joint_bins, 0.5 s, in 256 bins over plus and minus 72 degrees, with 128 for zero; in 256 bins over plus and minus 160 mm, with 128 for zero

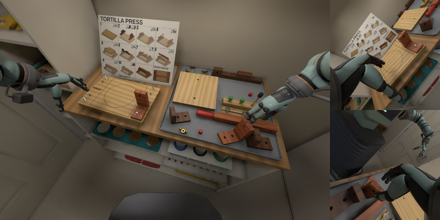R joints 43 89 -31 110 156 -94 -44, 385 -308 137, 0 1 -100, -21 98 1, 36, tips 13 15 105, 18 63 105, 3 63 105. L joints 53 105 -40 128 106 -57 38, 431 295 183, 0 0 -100, -91 42 0, 81, tips 13 10 103, 18 -89 104, 3 -90 105. Torso joints 231. Base. Camera 143 -8 497, 61 1 -79, 1 -100 -1

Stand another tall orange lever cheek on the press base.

126 129 129 128 129 128 126 112 128 128 128 128 128 128 128 128 128 129 127 129 129 127 126 131 255 128 128 128 128 128 128 128 128 128 128 128 129 128
